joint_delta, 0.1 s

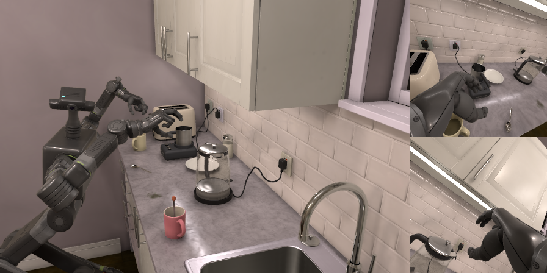R joints 140 73 -94 125 -132 42 -116, 501 -222 356, 82 26 -51, 48 16 86, 60, tips 15 9 124, 24 84 126, 6 84 125, -10 40 66, -22 39 60. L joints 130 109 -67 117 122 -86 53, 287 386 248, 18 -71 -67, -97 -25 0, 42, tips 15 -18 124, 24 -75 126, 6 -75 125, -10 -40 66, -22 -39 59. Torso joints 202. Base. Camera 535 -1590 800, 6 94 -33, 100 -6 0

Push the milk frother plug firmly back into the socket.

R500500500500500500500501t500500500i500501500m500500500r500500500l500500500 L494498498500485510509505t500503500i500496500m500496500r500500500l501500499 B500500500
